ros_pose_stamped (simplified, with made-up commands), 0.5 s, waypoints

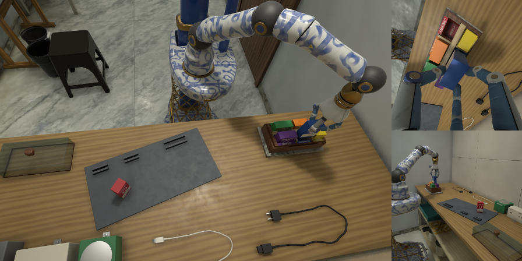R 502 385 965, -2 0 -100, 100 1 -2, 39, tips 0 -31 147, 23 13 146, -22 13 145. Base. Camera 838 -167 1610, -49 12 -87, 14 99 6
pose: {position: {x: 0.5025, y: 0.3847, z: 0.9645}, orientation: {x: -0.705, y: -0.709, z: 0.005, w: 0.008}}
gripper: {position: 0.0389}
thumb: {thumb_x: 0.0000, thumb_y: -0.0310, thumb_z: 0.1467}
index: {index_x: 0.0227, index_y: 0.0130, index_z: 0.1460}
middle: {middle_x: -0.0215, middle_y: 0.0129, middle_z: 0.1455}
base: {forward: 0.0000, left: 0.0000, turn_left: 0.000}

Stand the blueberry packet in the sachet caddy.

pose: {position: {x: 0.5033, y: 0.3843, z: 0.9516}, orientation: {x: -0.705, y: -0.709, z: 0.004, w: 0.008}}
gripper: {position: 0.0238}
thumb: {thumb_x: 0.0000, thumb_y: -0.0226, thumb_z: 0.1445}
index: {index_x: 0.0225, index_y: 0.0089, index_z: 0.1454}
middle: {middle_x: -0.0207, middle_y: 0.0070, middle_z: 0.1441}
base: {forward: 0.0000, left: -0.0001, turn_left: 0.000}
